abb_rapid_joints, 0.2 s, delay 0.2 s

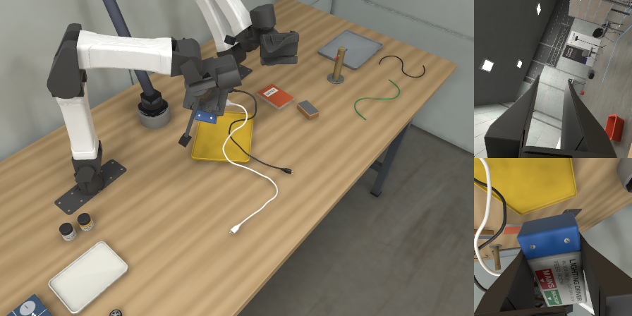R joints 46 6 95 65 49 -62, 233 -2 156, -34 59 -73, -90 -42 8, 55. L joints 1 -32 166 -65 51 106, 317 153 278, 71 -65 28, 18 -22 -96, 32. Camera 793 -588 865, -41 53 -74, 79 62 0
T_ROB_R: MoveAbsJ [45.9,5.8,94.6,65.3,49.0,-62.1], vmax, fine, tool0;
T_ROB_R: g_MoveTo 54.8;
T_ROB_L: MoveAbsJ [1.4,-32.2,166.1,-65.1,50.7,106.2], vmax, fine, tool0;
T_ROB_L: g_MoveTo 31.9;

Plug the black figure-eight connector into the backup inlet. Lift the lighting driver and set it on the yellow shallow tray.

T_ROB_R: MoveAbsJ [58.4,15.3,87.7,67.8,72.8,-52.8], vmax, fine, tool0;
T_ROB_R: g_MoveTo 44.8;
T_ROB_L: MoveAbsJ [-8.9,-27.6,161.7,-64.8,53.2,105.4], vmax, fine, tool0;
